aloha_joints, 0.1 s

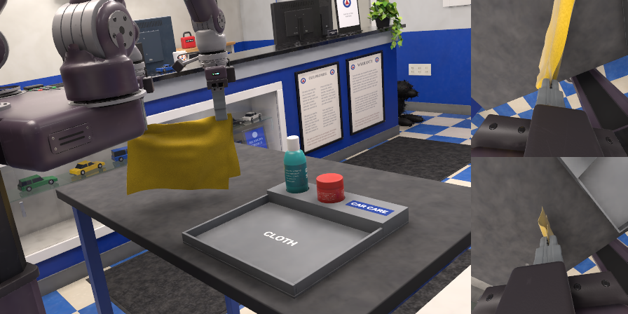R joints -11 28 27 95 1 31 60, 448 -115 213, 0 1 -100, -77 -64 -1, 2. L joints -30 25 14 125 -1 15 -19, 322 38 214, 0 0 -100, -77 -64 0, 2. Torso joints 843. Base. Camera -454 -845 451, 76 59 -29, 58 -81 -12
[-0.528, 0.441, 0.251, 2.185, -0.019, 0.261, -0.328, 0.02, -0.187, 0.485, 0.464, 1.650, 0.010, 0.538, 1.051, 0.03, 0.843, 0.000, 0.000, 0.000]

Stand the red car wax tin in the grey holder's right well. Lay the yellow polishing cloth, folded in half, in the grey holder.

[-0.581, 0.455, 0.220, 2.131, -0.014, 0.332, -0.437, 0.01, -0.087, 0.397, 0.491, 1.746, -0.011, 0.509, 1.134, 0.03, 0.843, 0.000, 0.000, 0.000]
